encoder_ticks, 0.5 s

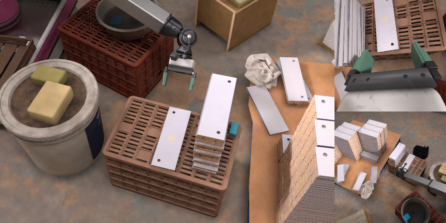R joints -77 66 274 268 -59 -69 -73, 315 956 376, 81 -5 -58, -8 -100 -2, 94. Camera 1223 1069 1455, -58 -10 -81, -17 99 0
1174,2802,274,268,1373,1261,1212,94

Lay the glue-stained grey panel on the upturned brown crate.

1148,2811,261,255,1382,1235,1217,94
